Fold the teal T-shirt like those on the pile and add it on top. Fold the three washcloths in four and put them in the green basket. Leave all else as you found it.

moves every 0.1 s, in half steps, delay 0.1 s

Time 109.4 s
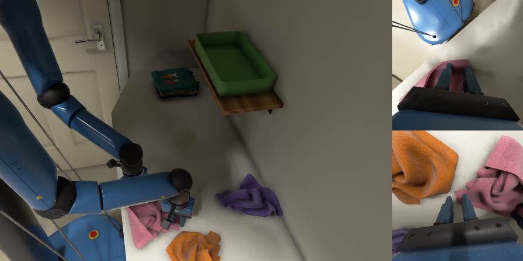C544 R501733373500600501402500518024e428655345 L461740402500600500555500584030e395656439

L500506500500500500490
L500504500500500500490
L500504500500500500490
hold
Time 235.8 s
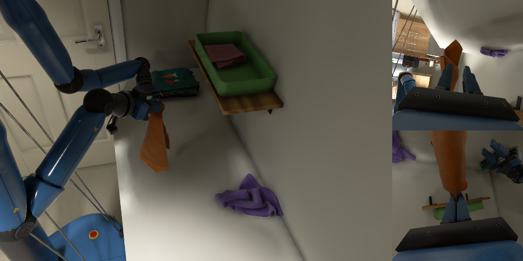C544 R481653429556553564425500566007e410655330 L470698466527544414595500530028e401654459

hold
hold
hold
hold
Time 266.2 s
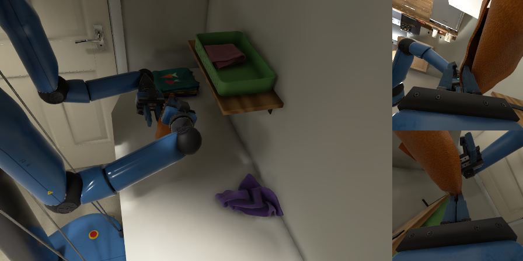C544 R491653437478522595408462488007e433654348 L478674429527511404594519529025e393656447

L496524494
L496524494502500498500
L498524494
L498524496
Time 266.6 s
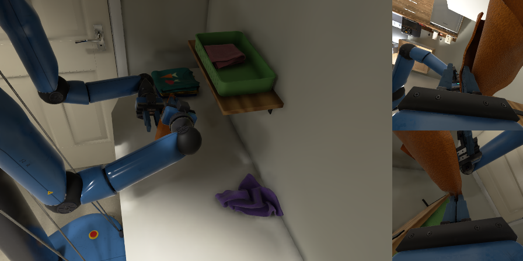C544 R491653437478522595408462488007e433654348 L477679428527511404594517528025e393656447

L496522496
L496522496
L496524494
L498524496502500500500
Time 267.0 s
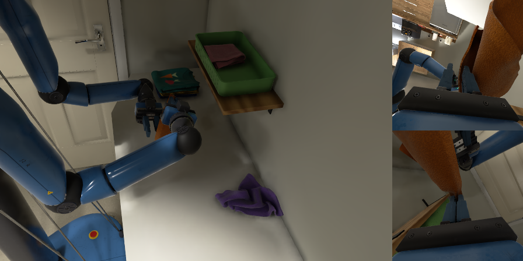C544 R491653437478522595408462488007e433654348 L476685427527512404594517528025e393656447

L498522496502500498500
L498522496502500498500
L498524498504500498500
L498524498
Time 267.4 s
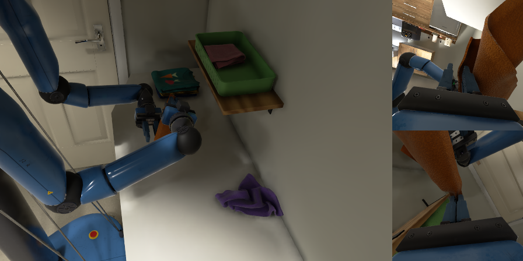C544 R491653437478522595408462488007e433654348 L476690426527513404595516529025e394656447

L498520498502502498500
L498512498
L500506498
L500502500
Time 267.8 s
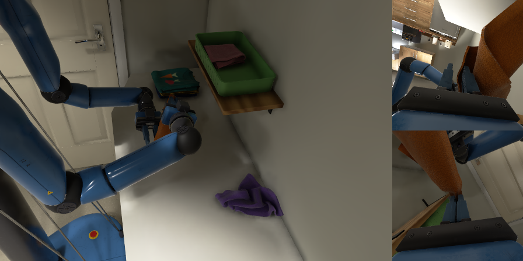C544 R491653437478522595408462488007e433654348 L476694426526514404595514528025e395656448

hold
hold
hold
hold
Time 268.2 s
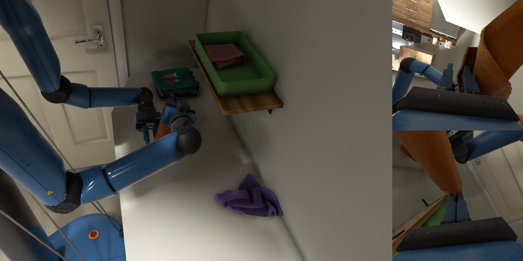C544 R491653437478522595408462488007e433654348 L476694426526514404595514528025e395656448

hold
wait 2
L500506496500500498500
L502512494502500496500
L505518488502498494500
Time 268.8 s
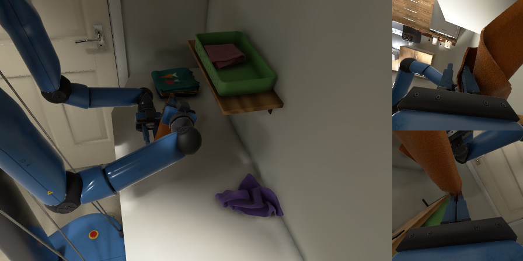C544 R491653437478522595408462488007e433654348 L476695425526514404595513528025e395656448

L505520484502498494497
L505520480
L507518478
L507514480
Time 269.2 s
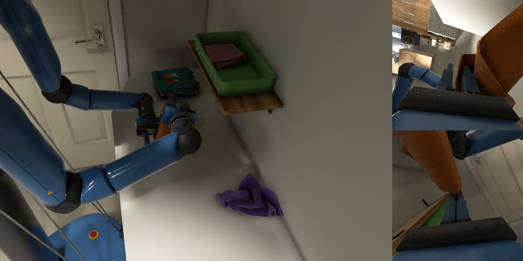C544 R491653437478522595408462488007e433654348 L477700421527514405595510529024e396656448

L505508486
hold
hold
hold
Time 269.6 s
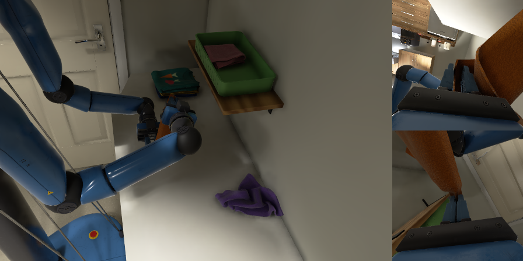C544 R491653436478522595408462488007e433654348 L478701419527514405595510529022e396656448

L500500500
hold
hold
hold
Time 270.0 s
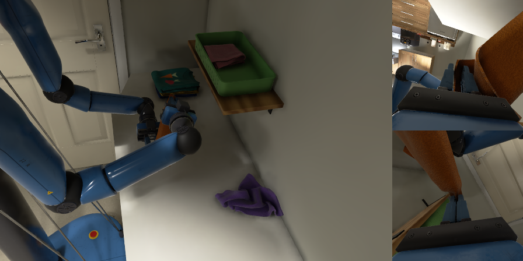C544 R491653437478522595408462488007e433654348 L478701419527514405595510529022e397655448

hold
hold
L502500500500500500491
L504500500500500500478
L506500498
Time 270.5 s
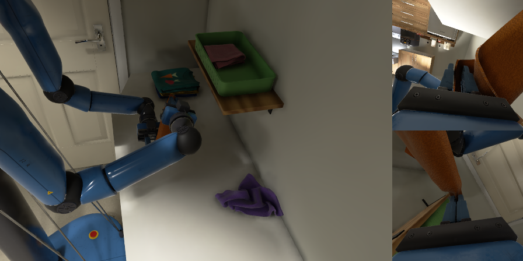C544 R491653437478522595408462488007e433654348 L478701419527514405595510529022e397655448

L506500498
L506500500
L506500502
hold
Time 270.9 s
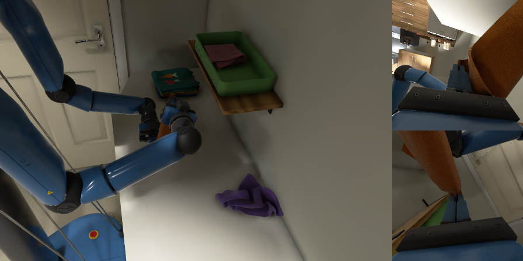C544 R491653436478522595408462488007e433654348 L480701419527514405595510529003e398655448

L500500500
hold
hold
hold
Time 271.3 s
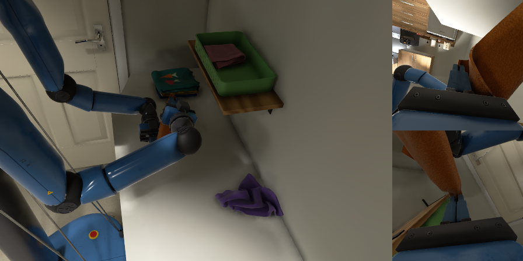C544 R491653437478522595408462488007e433654348 L480701419527514405595510529003e399655448

hold
hold
hold
hold
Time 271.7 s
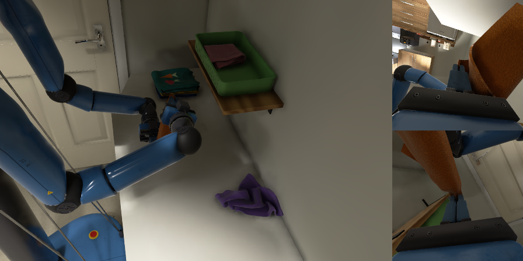C544 R491653437478522595408462488007e433654348 L480701419527514405595510529003e399655448

hold
hold
hold
hold
